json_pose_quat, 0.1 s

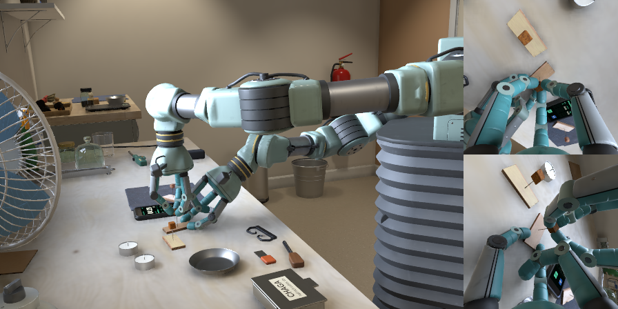R 604 320 24, 55 61 -57, 84 -36 41, 29, tips 0 -28 148, -18 -10 95, -18 9 152. L 616 348 49, 0 1 -100, 70 71 1, 7, tips 0 9 144, 12 -6 145, -12 -5 146. Camera 17 1154 407, 47 -85 -23, -88 -47 -4
{"right": {"position": [0.604, 0.320, 0.024], "rotation": [0.072, -0.689, -0.559, -0.455], "gripper": 0.029, "thumb": [0.000, -0.028, 0.148], "index": [-0.018, -0.010, 0.095], "middle": [-0.018, 0.009, 0.152]}, "left": {"position": [0.616, 0.348, 0.049], "rotation": [0.001, 0.380, 0.925, 0.003], "gripper": 0.007, "thumb": [0.000, 0.009, 0.144], "index": [0.012, -0.006, 0.145], "middle": [-0.012, -0.005, 0.146]}}

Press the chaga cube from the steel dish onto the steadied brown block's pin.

{"right": {"position": [0.604, 0.320, 0.021], "rotation": [0.072, -0.690, -0.559, -0.454], "thumb": [0.001, -0.028, 0.148], "middle": [-0.020, 0.002, 0.151]}, "left": {"position": [0.616, 0.347, 0.046], "gripper": 0.000, "thumb": [0.000, 0.008, 0.143], "index": [-0.001, -0.004, 0.140], "middle": [0.001, -0.003, 0.140]}}
